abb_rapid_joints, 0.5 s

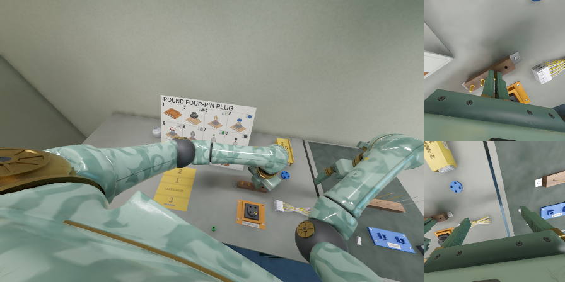R joints 41 -18 23 90 81 158 73, 500 -256 136, 0 0 -100, 25 -97 -1, 110. L joints 53 5 -75 78 83 -110 75, 419 -19 39, -1 0 -100, -47 -88 0, 5. Torso joints 388. Base. Head 28 50. Camera 117 36 620, 56 30 -77, 47 -88 0
T_ROB_R: MoveAbsJ [40.8,-17.6,23.2,89.6,81.3,157.7,72.8], vmax, fine, tool0;
T_ROB_R: g_MoveTo 110.0;
T_ROB_L: MoveAbsJ [53.4,4.6,-75.1,77.8,83.4,-109.8,75.0], vmax, fine, tool0;
T_ROB_L: g_MoveTo 4.7;
Set_torso [388.4];
Set_base [0.0,0.0,0.0];
Set_head [28.3,50.4];

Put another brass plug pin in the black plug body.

T_ROB_L: MoveAbsJ [56.3,6.1,-75.1,84.5,90.0,-116.2,82.4], vmax, fine, tool0;
T_ROB_L: g_MoveTo 0.0;
Set_base [-0.1,0.1,0.0];
